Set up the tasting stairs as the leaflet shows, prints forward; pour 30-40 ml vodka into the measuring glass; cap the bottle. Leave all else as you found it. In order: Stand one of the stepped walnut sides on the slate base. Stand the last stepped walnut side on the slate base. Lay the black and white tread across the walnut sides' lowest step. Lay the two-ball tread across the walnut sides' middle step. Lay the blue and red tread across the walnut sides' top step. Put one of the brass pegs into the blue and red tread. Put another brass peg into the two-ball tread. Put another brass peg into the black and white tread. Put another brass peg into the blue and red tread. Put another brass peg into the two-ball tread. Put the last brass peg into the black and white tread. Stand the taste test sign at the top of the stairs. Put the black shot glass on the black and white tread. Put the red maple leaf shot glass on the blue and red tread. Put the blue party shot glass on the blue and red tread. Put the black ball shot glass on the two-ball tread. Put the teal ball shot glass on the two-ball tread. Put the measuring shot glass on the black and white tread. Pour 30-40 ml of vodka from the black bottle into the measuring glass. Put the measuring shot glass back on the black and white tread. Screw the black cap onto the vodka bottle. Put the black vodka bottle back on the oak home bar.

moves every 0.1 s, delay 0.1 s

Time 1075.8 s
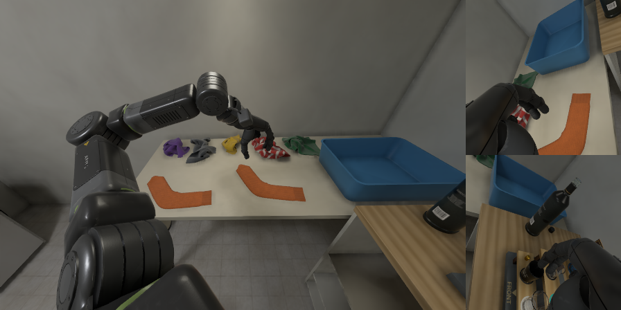C537 R622571241504600508550491586062t514509624i524585626m506585625r490540566l479539560e608550142 L515571348508600504413509451060t515491624i524416625m506416625r490459566l478461560e415547333 E546534

R501521501e506531505 L501521501e506533507
R501526501e506537506 L501526501499500500500e506539507
R501529501499500501500e506537505 L501529501e505539506
R501528501e505534504 L501528501e504536505
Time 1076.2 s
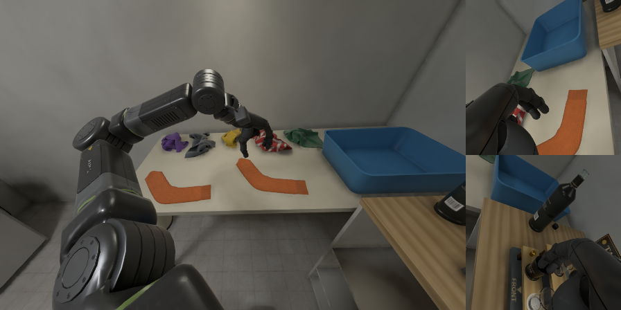C539 R619571238504600507550492586062t514509624i524585626m506585625r490540566l479539560e607552140 L513571345507600503413508451060t515491624i524416625m506416625r490459566l478461560e414549333 E546534

R500526500500500500500e504533503 L500525500e504534505
R499520499e505532504 L499520499e505533505
R499511499e505527506 L499511499e505527505
R499502499e504515505 L499502499501500500500e504514503
